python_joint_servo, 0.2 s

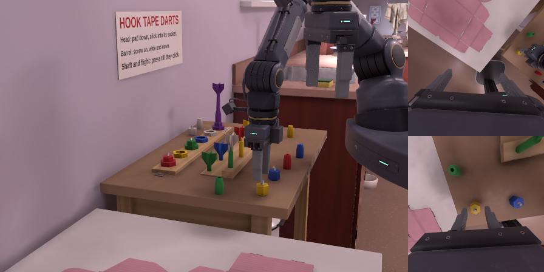R joints -28 56 -1 92 -25 44 83, 460 12 895, 0 -1 -100, -59 -81 0, 40. L joints -14 12 -13 93 -18 76 5, 431 272 1139, 0 0 -100, 0 -100 0, 110. Torso joints 571. Camera 780 1034 1266, -17 -95 -26, -98 18 0
right.servo_j([-0.480, 0.977, -0.023, 1.607, -0.435, 0.769, 1.443])
right.gripper.move(0.040)
left.servo_j([-0.247, 0.206, -0.234, 1.631, -0.312, 1.328, 0.096])
left.gripper.move(0.110)
torso.move(0.571)

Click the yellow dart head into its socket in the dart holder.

right.servo_j([-0.486, 0.979, -0.021, 1.611, -0.433, 0.763, 1.449])
